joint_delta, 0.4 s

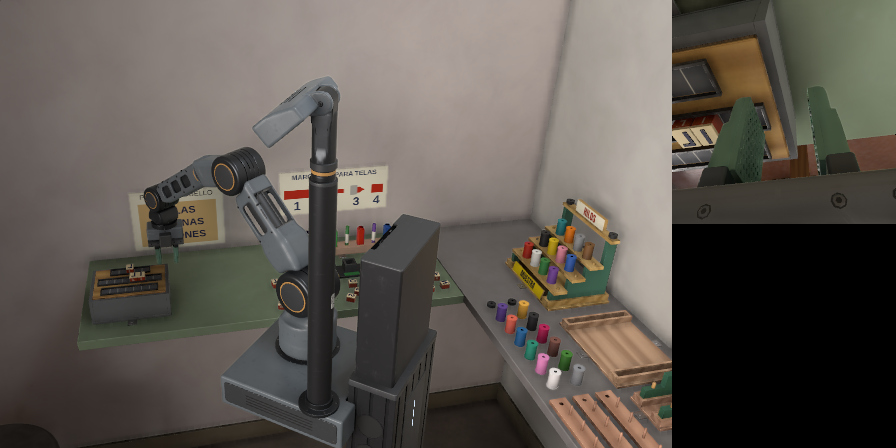R joints 11 36 88 1 56 38, 563 -96 125, 0 1 -100, -76 -65 0, 34. Torso joints 526. Base. Camera -564 1139 1095, 39 -79 -47, -89 -45 3

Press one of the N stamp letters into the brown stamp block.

R610371712498420390500
